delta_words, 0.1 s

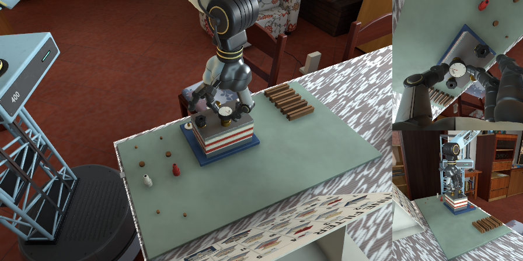R 35 526 565, -6 100 2, -84 -6 54, 37, tips 0 -32 175, 30 94 177, 0 29 178, -30 96 176. Base. Camera 709, -7 73 68, 100 9 0

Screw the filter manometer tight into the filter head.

R left 1 up 1 away 1 tipaway 1 ccw 7 close 1t500501500i500501500m500500499r500500500 B500500500
